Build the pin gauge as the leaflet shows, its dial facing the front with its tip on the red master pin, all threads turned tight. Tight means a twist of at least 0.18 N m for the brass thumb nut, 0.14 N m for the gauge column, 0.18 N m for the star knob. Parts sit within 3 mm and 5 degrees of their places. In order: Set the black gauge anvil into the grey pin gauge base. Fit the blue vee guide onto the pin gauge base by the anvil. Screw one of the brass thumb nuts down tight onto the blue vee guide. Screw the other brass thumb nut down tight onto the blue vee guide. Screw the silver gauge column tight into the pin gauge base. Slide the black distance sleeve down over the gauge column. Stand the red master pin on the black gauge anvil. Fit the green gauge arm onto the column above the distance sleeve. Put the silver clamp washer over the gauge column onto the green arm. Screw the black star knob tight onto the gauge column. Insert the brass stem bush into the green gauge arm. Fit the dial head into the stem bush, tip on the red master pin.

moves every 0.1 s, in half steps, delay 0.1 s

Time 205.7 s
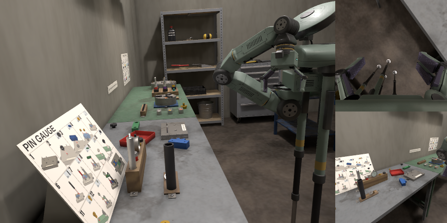C514 R604547485487596475420505560120e566534564

hold
R500494500
R500480500e500482500
R500464500e500464500
R500452500e500454500
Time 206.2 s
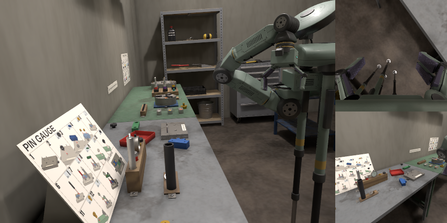C514 R604544485487596475420505560120e567533563

R500450500e502452500
R500452500e502454500
R500460500e500458500
R500472500e496466501
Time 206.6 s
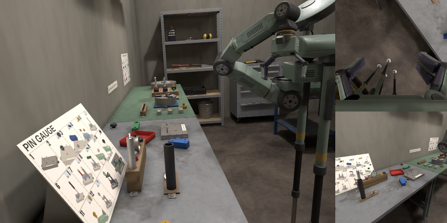C514 R604534485487596475421505560119e567523563

hold
hold
hold
hold
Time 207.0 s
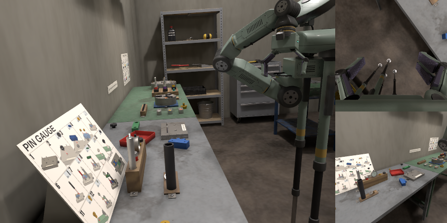C514 R604531485487596475421505561120e566518564

hold
B501501500
B508504500
B518510500
B530516500
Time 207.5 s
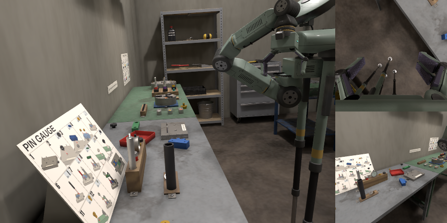C514 R602531484486596474420505560119e565518563

B540522501
B548526501
R498500500 B553529501
B556531500
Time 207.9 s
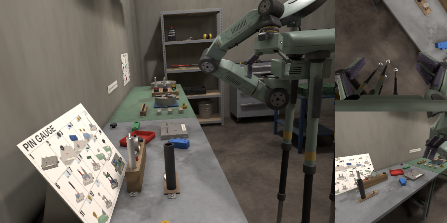C514 R583531477487596474420505560119e548518557

B556531500
B555530501
B549527501
B542523501
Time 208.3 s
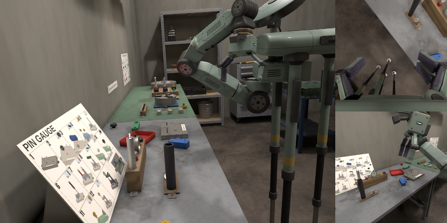C514 R557531468487596475420505560119e523518547

B534518500
B524513500
B512507500
hold
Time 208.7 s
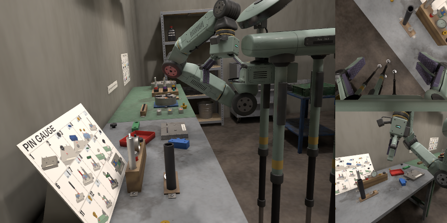C514 R543531463487596475420505560119e506518541

hold
hold
hold
hold
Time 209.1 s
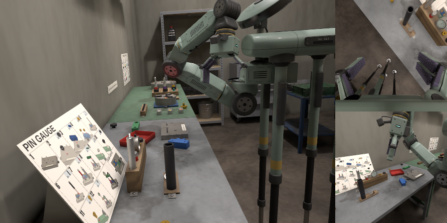C514 R543531463487596474420505560119e506518541

hold
R480510508
R457520517
R428534529497498503500e479546555
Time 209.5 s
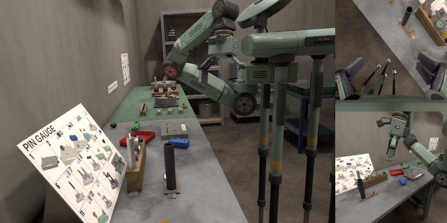C514 R540533463487596474420505560119e505519542

R410540537493496511460e486548587
R394546542484496525460e505544624
R388548542475498537460e513556634
R388548542475500546460
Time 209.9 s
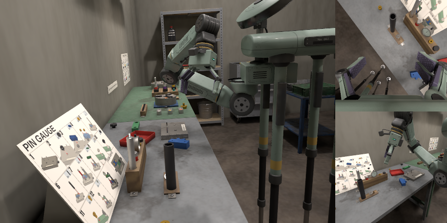C514 R521541471476591466419500558113e503529560

R387548544484500545460
R392548543504500528460e525542578
R393550546523500505460e524510548
R393552546540498476466e511480507
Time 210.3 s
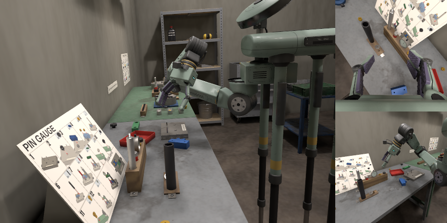C514 R497552481456581462420483557078e506543581

R393554546549496454500e500458473
R397552546548496443500e489456450
R399550547541496444500e481464438
R409550539527496463500e480490452
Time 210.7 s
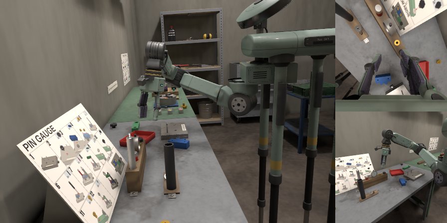C514 R475563491488599491414494550049e507537578

R425548530514498485500
R455544518
R480534508502500500500
R496520501
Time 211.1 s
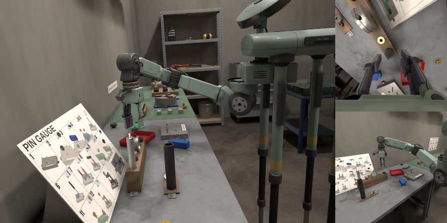C514 R461573497501600500413501549049e503538572

R500510498
R500504498
hold
R500500500
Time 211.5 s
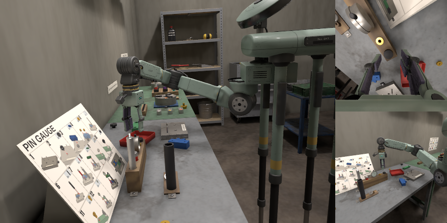C514 R461575497500600500413500549049e503540572

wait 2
R506516501
R514534503e508502518
R515544505e514492522
R513540505e510496519
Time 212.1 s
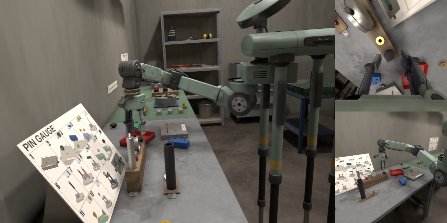C514 R463580497500600500413500549049e503540574

R508536502
R502528500
R500514500
R500504500
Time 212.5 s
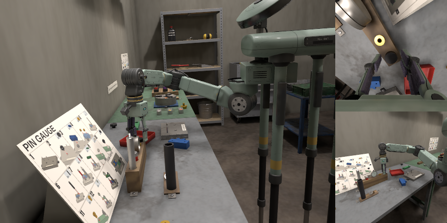C514 R464587497500600500413500549049e504541577

R500500500500500502500
R500500500500500502470
hold
hold
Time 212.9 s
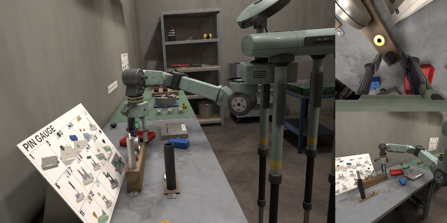C514 R464587498499600500413499549047e505541577

hold
hold
hold
hold
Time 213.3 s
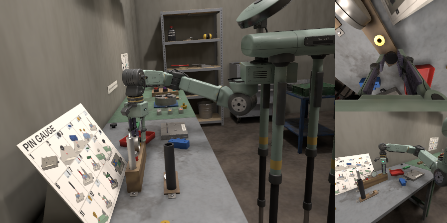C514 R464587498499600500413499549030e505541577

hold
hold
hold
R500476500
R502452502
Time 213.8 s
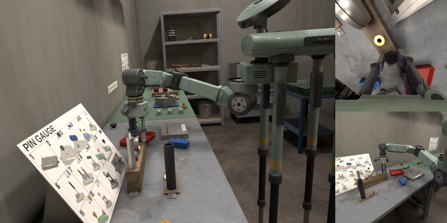C514 R464587498499600500413499549030e505541577

R509446514
R519458533
R533476561
R547494582
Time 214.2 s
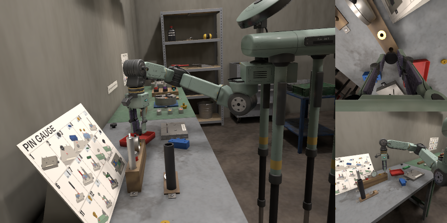C514 R466577501499600500413499549030e507536579

R554506596
R556508597
R556508597
R556508597e589496578
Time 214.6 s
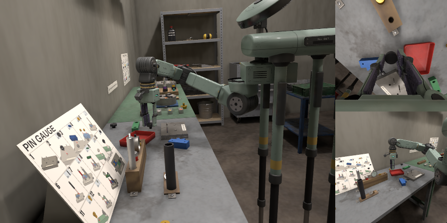C514 R477578520499600500413499549030e520538597

R556510597e598494574
R557508599
R554508596e601508560
R556510599e615498553
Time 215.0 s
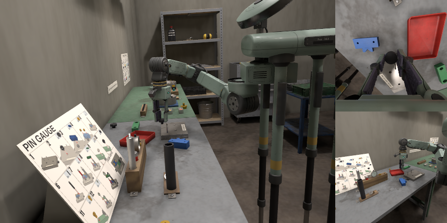C514 R489579540499600500413499549030e539539613

R553510590e605508542
R547514582e600506531
R532530558e577496515
R516546530500500498500e543504510
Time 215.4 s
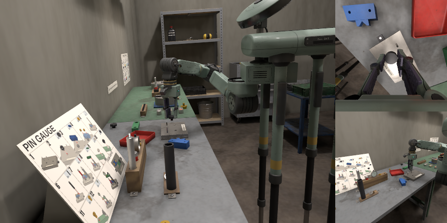C514 R500582559499600500413499549030e563541623

R506552512
R501544504
R500528500
R500512498
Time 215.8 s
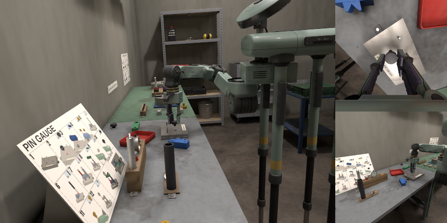C514 R502592564500600500413500549030e568543624

hold
R500500500
hold
R500500500
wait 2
R500510500
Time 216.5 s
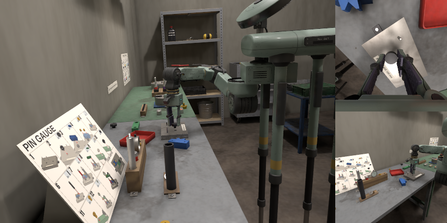C514 R502593563500600500413500549030e568544625

R500520498
R502524498
R500520500
R500518502
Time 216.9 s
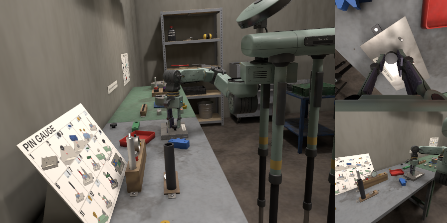C514 R503597563500600500413500549030e568545625

R500518500
hold
R500504500
hold
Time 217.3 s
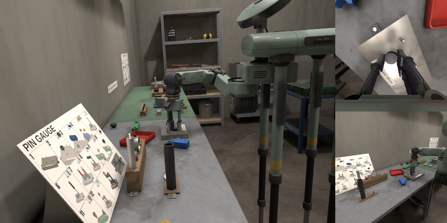C514 R503600563500600500413500549030e568547625

hold
R500502500500500498510
R500502500500500498514
hold
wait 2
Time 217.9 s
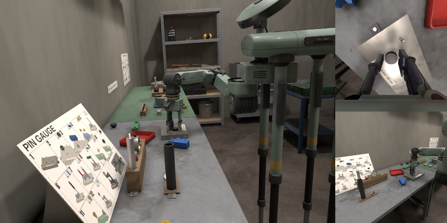C514 R503600563500600500413500549041e568547625

R500496500
R500478500
R500456500
R502440498
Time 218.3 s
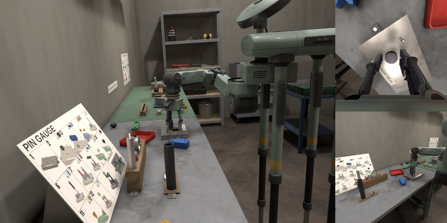C514 R503599563500600500413500549044e568546625

R506436491500498500540
R522452476500496500540
R538474457500496500540
R549492437500498500540
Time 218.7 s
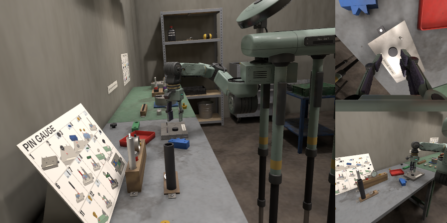C514 R505586561500600500412500548049e568540623

R551498421500498500540
R537502408498496500540
R514502401498496498533
R486502400498496498500e387484456
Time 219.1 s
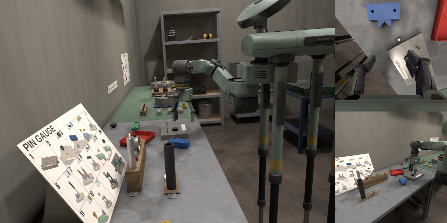C514 R514585546499600500411499546082e564534620

R466502406498496500500e378500450
R458506423498496500500e389520454
R462512440e413522460
R475532466e450524478
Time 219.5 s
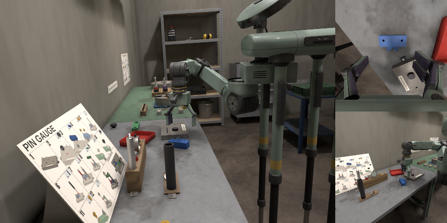C514 R509585526500600500410500543107e540532610

R489550485500498502500
R497550495
R500538500
R500522500
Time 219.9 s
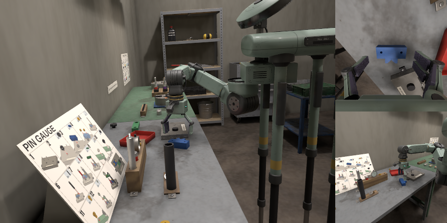C514 R505594522500600501409500542107e532537607

R500512500
hold
hold
hold
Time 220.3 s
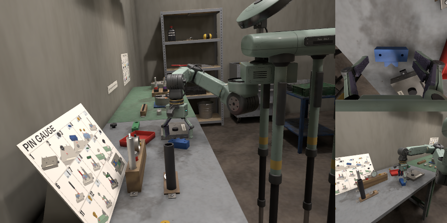C514 R505597521500600500409500542107e532538608

hold
hold
R500514502
R500526502498500500500
R498534500
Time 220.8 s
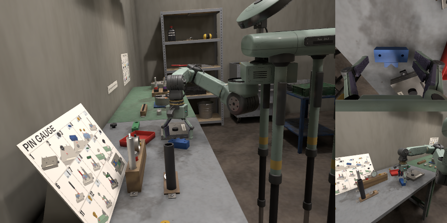C514 R505599522500600500409500542107e532538608

R498534500
R500530500
R502520500
R502512500
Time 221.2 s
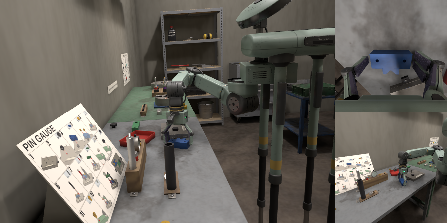C514 R505606522500600499409500542107e531542608

R500504500
hold
R500498500500500500471
R500500500
hold
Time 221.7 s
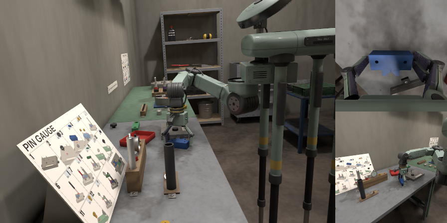C514 R505606522500600499409500542107e531542609

hold
hold
hold
hold
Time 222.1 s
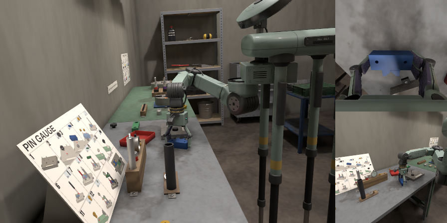C514 R505607522500600499409500542089e531542609

hold
hold
hold
R500476500
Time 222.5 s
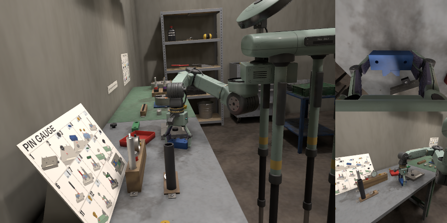C514 R505607522500600499409500542089e531542609

R500448500500506500500
R499416504500524500500
R498398510500542500500
R492414527500550498500
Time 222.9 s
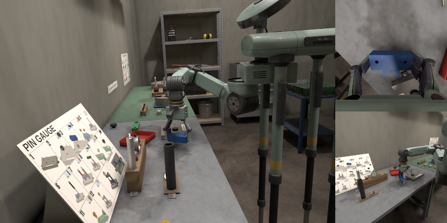C514 R505597522500600499413500549089e533537608

R483440549500552498500e538492521
R473468582500562500500e550524540
R467488609500572500500e572522545
R461496625500580500500
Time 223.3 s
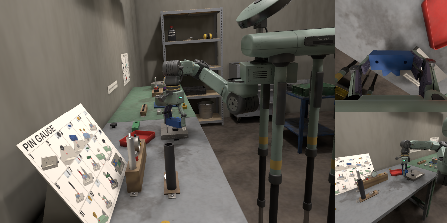C514 R502583532500600499438501579089e542534613

R462498621500576498500
R468502604502560498500
R476508579502540500500
R485520548502522500500
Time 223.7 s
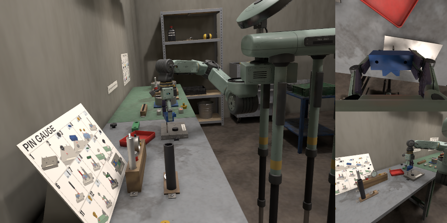C514 R495583557501600498487502599089e559535620

R494528519
R499522504
R500510500
R500502500
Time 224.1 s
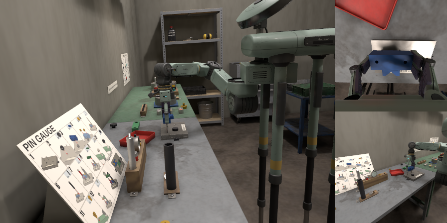C514 R493588563501600499497501600089e562537621

hold
hold
hold
hold
R502508498502500500500
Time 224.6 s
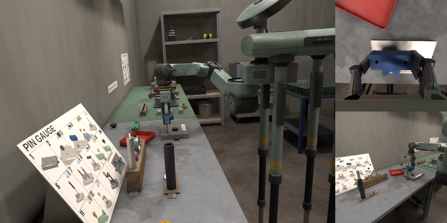C514 R493588563501600499497501600089e562537621

R502516498
R502518498
R500518500
R500522500
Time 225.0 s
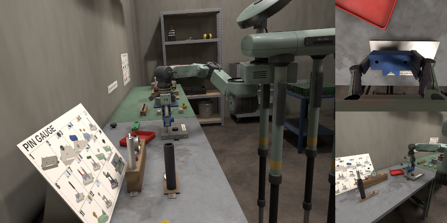C514 R493592563500600500497500600089e561538621

R500528500
R500530500
R500528500
R500522500
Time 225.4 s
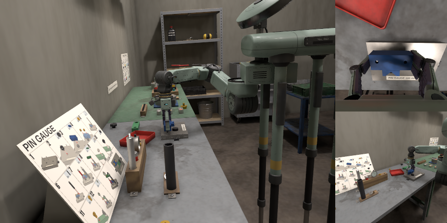C514 R493598563501600500497500600089e561541622

R500516500
hold
hold
R500502500500500500510
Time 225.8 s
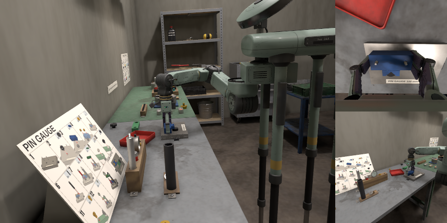C514 R493600563500600500497500600089e561542622

R500502500500500500512
hold
hold
hold
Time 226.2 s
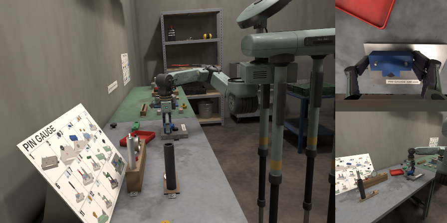C514 R493601563500600500497500600102e561542623

R500494500
R500474500
R500450500500498500500
R498432500502494500500
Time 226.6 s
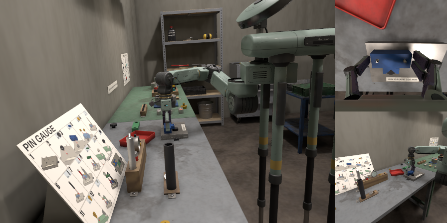C514 R493597563500600500497500600102e561541622

R492424498501486504500
R467446492505478513500
R437474488509470525460
R404500478518458547460
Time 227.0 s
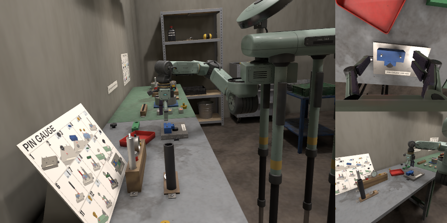C514 R488584562493600502484497599101e561536620

R384512476524448565460
R371516471527442562460
R367516470527442543460
R370520468522442503464
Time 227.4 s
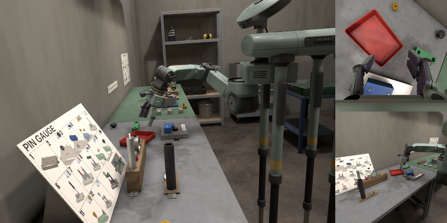C514 R464586557454588508456469584077e554539619

R379520473518446467500e373508436
R399518475511454451500
R417518477505460450500
R426514481502464453500
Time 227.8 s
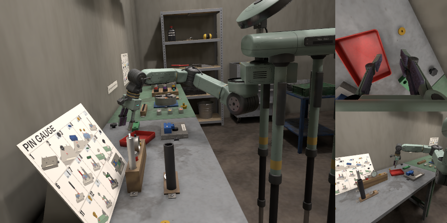C514 R440590552473596503422476558046e530541608

R424516481501464459500
R413522478502466474500
R420528480501474486500
R454534487
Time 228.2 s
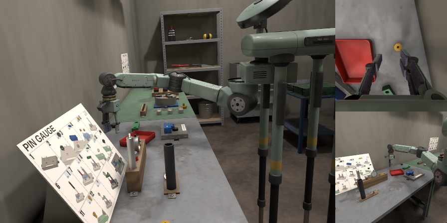C514 R423594547499600500407499536046e508545585

R482532496502496500500
R494522501
R496510499
hold
